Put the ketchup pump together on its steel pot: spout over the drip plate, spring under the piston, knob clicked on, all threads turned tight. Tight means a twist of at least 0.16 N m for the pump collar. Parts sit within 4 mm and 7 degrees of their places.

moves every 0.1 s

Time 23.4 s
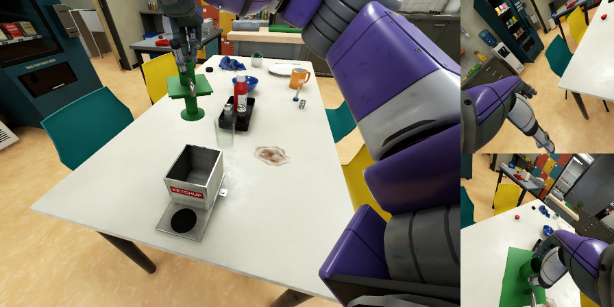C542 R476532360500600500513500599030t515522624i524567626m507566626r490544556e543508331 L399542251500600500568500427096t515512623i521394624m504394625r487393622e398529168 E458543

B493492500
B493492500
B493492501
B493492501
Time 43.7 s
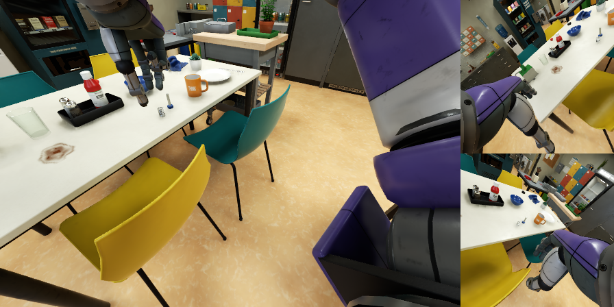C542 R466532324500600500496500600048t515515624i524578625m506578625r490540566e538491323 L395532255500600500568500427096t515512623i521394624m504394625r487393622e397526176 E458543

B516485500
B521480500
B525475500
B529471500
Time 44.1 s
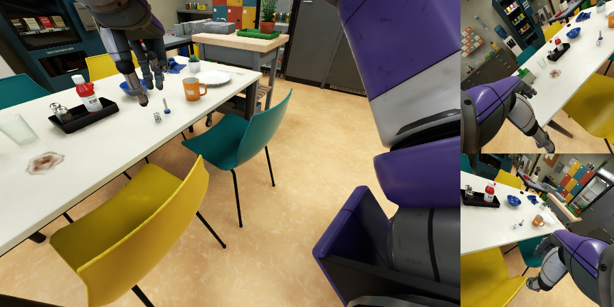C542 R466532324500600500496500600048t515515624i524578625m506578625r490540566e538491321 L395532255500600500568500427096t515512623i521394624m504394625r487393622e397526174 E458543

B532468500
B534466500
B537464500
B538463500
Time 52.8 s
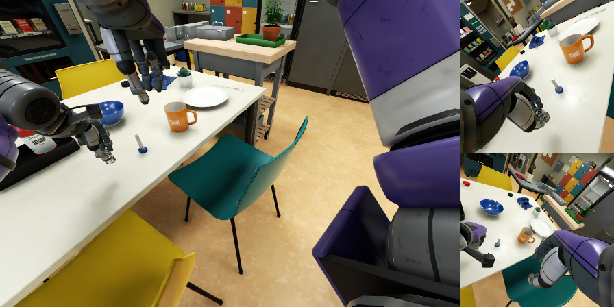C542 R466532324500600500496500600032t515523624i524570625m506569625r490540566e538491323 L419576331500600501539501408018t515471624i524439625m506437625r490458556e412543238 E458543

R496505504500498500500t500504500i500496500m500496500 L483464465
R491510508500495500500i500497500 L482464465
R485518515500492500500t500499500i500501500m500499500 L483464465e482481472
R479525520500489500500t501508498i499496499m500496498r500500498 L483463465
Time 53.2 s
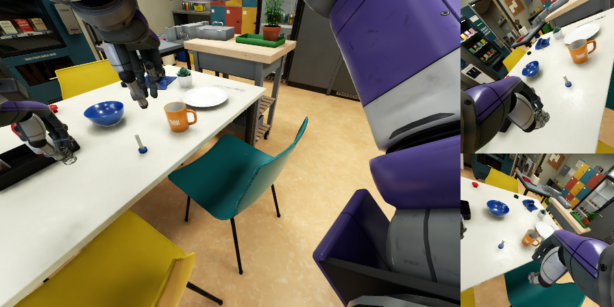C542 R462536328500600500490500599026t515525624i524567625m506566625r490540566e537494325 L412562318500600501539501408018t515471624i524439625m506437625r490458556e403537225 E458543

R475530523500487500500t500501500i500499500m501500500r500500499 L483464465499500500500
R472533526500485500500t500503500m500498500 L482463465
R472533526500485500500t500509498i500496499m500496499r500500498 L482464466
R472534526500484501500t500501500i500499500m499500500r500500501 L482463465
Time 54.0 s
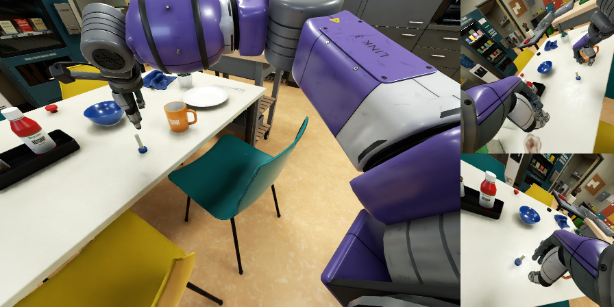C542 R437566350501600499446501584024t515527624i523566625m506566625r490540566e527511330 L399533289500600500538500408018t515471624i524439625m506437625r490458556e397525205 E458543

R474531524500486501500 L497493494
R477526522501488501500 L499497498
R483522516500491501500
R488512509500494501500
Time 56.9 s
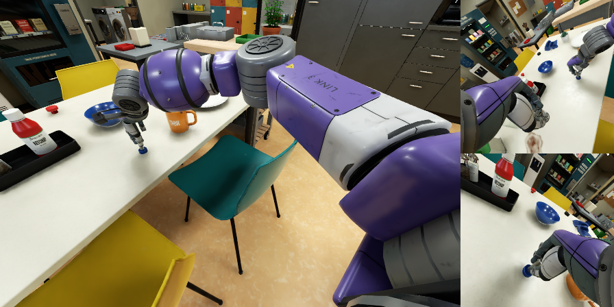C542 R427590359500600500433500574004t515538624i523558626m506556626r490540564e517527329 L398533289500600500539500408018t515471624i524439625m506437625r490458556e396525204 E458543

Rt500508498r500500497
Rr500500497
Rm499495498
R500499500r500500497
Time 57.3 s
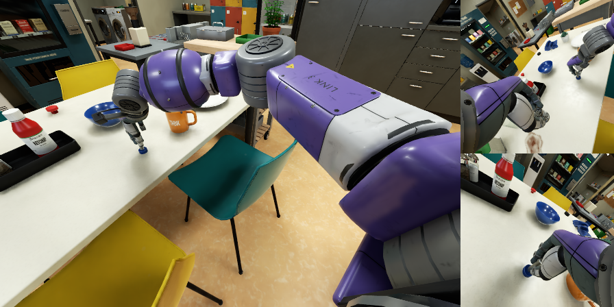C542 R427590359500600500433500574004t515538625i523557626m506555626r490540561e517527329 L398533289500600500539500408018t515471624i524439625m506437625r490458556e396525204 E458543

R500493500
R501485500500499500500 Lt502491498i499504500m500505498r500499500
R505474496500497500500m500497498r500501499
R511466492500496500500
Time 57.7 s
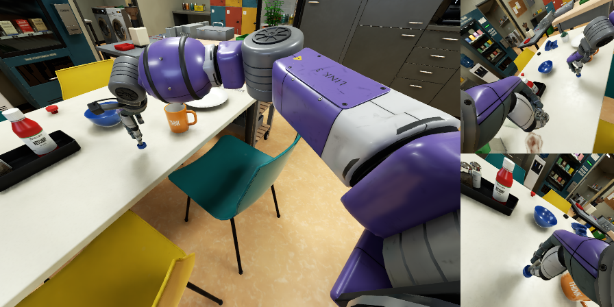C542 R428584359500600500431500573003t515538625i523558626m506555625r490541559e519524330 L398533289500600500539500408018t516471624i523438626m506437625r490457556e397525204 E458543

R516461487500494500500
R519459485500493500500i499496498m500497499r500501499
R521459484500492500500
R521458483500491500500
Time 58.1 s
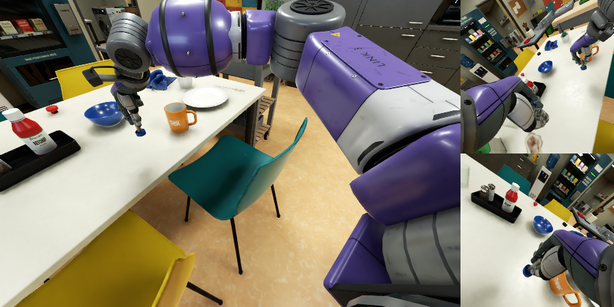C542 R437564352499600500423499564004t515538625i523558625m506555625r490542557e531516332 L398533289500600500538500408018t516471624i523438626m506437625r490457556e396525204 E458543

R521459483499491499500
R521458483499492499500
R521458483499492499500
R521458483500492500500
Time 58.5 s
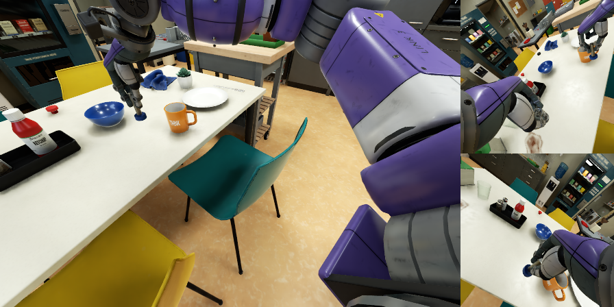C542 R445548346500600500417500555004t515538625i523558625m506555625r490542557e541509331 L398533289500600500538500408018t516471624i523438626m506437625r490457556e396525204 E458543

R519463485500493500500
R517466487499493500500
R512476490499495499500e508497498
R507484493500497499500e502499499
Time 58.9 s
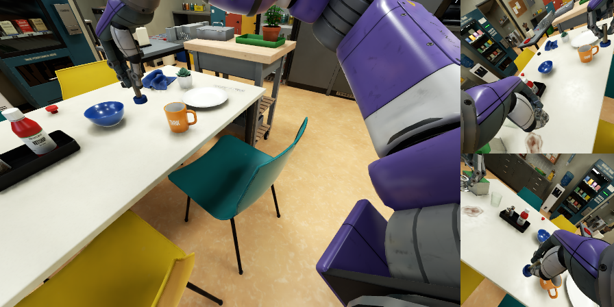C542 R453534340500600500412500547004t515538625i523558625m506555625r490542557e547505330 L398532288500600500539500408018t516471624i523438626m506437625r490457556e396525204 E458543

R503492497 Lt500491498i500505498
hold
hold
hold
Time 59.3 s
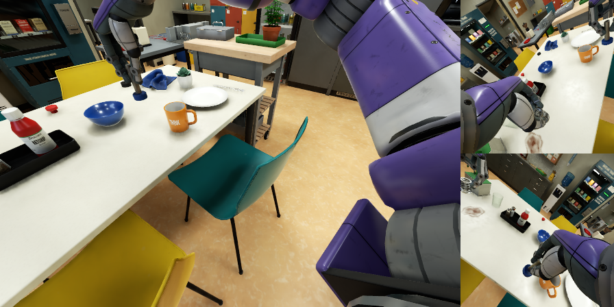C542 R454532339500600500411500546004t515538625i523558625m506555625r490542557e547505330 L398532288500600500539500408018t515471624i524439625m506437625r490457556e397524204 E458543

hold
E502500
E518500
E547500
E581500
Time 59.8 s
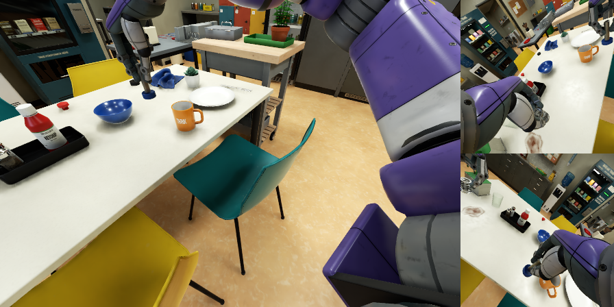C542 R458532341500600500413500550004t515538625i523558625m506555625r490542557e551505328 L401532292500600500535500406018t515471624i524439625m506437625r490457556e396524208 E460543

E608500
E620500
E615500
E590500
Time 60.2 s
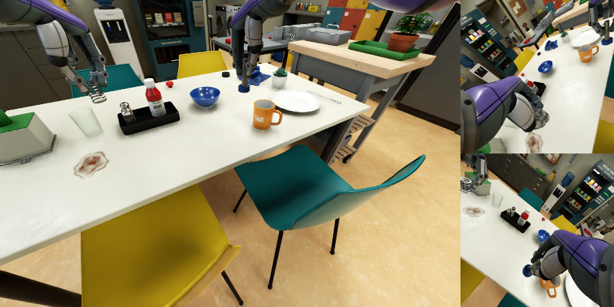C542 R517532349500600500448500585004t515538625i523558625m506555625r490542557e593505293 L444532334500600500485500401018t515471624i524439625m506437625r490457556e399524263 E489543

E555500
hold
hold
hold
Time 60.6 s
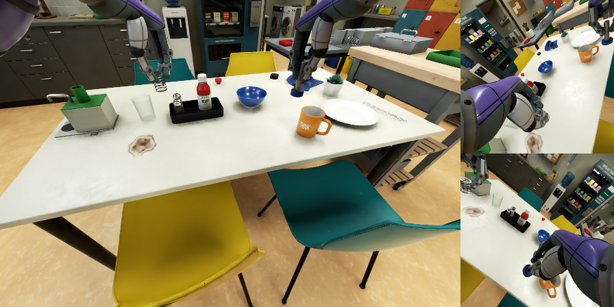C542 R539532344500600500465500594004t515538625i523558625m506555625r490542557e603505275 L464532343500600500467500406018t515471624i524439625m506437625r490457556e407524282 E500543

hold
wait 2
B499501499
B494504491
Ri499494498 B485510478
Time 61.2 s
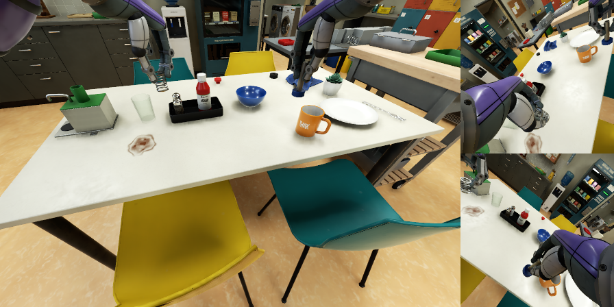C542 R540532344500600500465500594003t515538625i523558625m506555625r490542557e603505275 L465532343500600500467500406018t515471624i524439625m506437625r490457556e407524281 E500543

R500499498 B475518463
B466525450
B460530440
Rt500507498i499495498m500498499 B455534433
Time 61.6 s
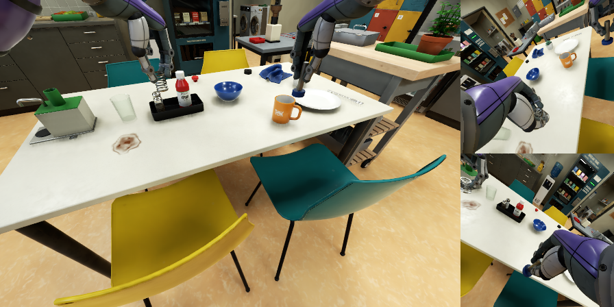C542 R540532344500600500465500594003t515538625i523558625m506555625r490542557e602505279 L465532343500600500467500406018t515471624i524439625m506437625r490457556e406524282 E500543

Rt500505499i499496499r500500501 B452537427
B453536428
Rt500506498r500500502 B454535430
B457533435
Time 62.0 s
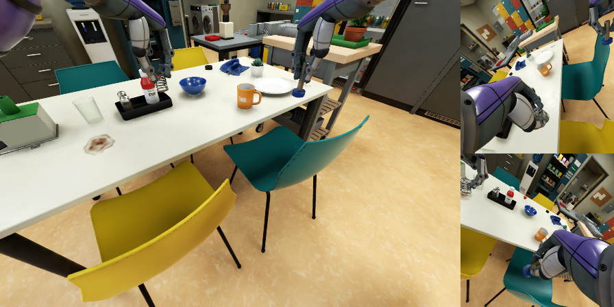C542 R540532344500600500465500594004t515538625i523558626m506555625r490542559e603505279 L465532343500600500467500406018t515471624i524439625m506437625r490457556e407524282 E500543

B464527445
B471522455
B479516467
B489508482
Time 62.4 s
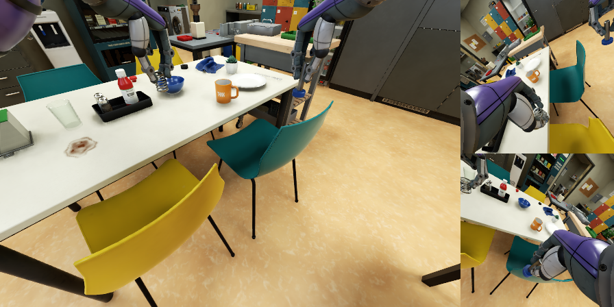C542 R540532344500600500465500594004t515538625i523557625m506555625r490542559e603505276 L465532343500600500467500406018t515471624i524439625m506437625r490457556e407525283 E500543

B496503495
B498503501
B495506501
B491510500
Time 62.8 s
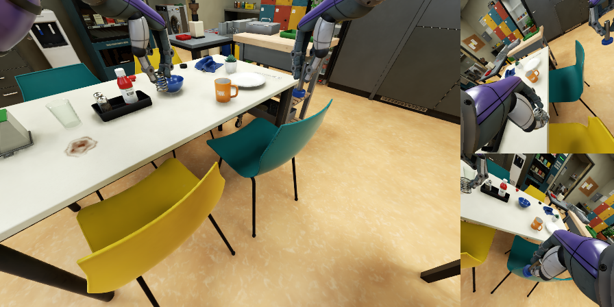C542 R540532344500600500465500594004t515538625i523557625m506555625r490542559e603505275 L465532343500600500467500406018t515471624i524439625m506437625r490457556e407524282 E500543

B487514500
B485518500
B482521499
B479524499
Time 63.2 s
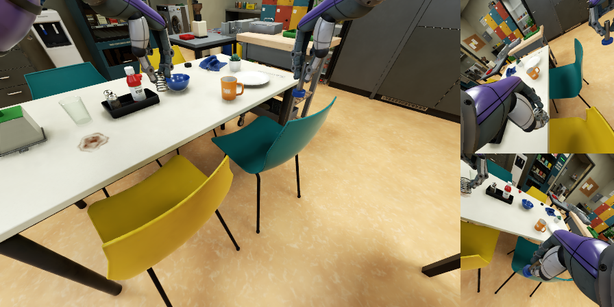C542 R540532344500600500465500594004t515538625i523557625m506555625r490542559e603505274 L465532343500600500467500406018t515471624i524439625m506437625r490457556e407524282 E500543

B477526500
B475529500
B473531500
B471534499
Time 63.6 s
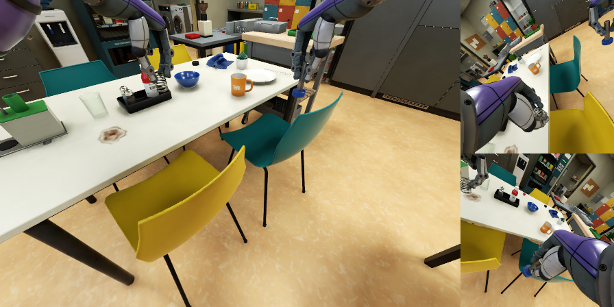C542 R540532344500600500465500594004t515538625i523557625m506555625r490542559e605505276 L465532343500600500467500406018t515471624i524439625m506437625r490457556e409524284 E500543

B470536499
B469536500
B468537500
B467538500
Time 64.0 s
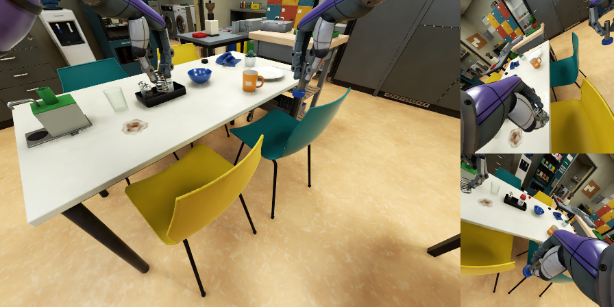C542 R540532344500600500465500594004t515538625i523557625m506555625r490542559e603505274 L465532343500600500467500406018t515471624i524439625m506437625r490457556e407524282 E500543

Rt501506499 B467539499
B466540499
B466539499
B467539500
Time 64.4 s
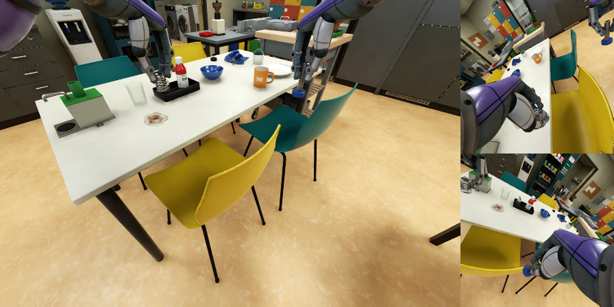C542 R540532344500600500465500594004t515538625i523558626m506555625r490542559e605505276 L465532343500600500467500406018t515471624i524439625m506437625r490457556e409524284 E500543

B468537500
B469536500
Lt502490498i499505499m500504499 B471535500
B471534499
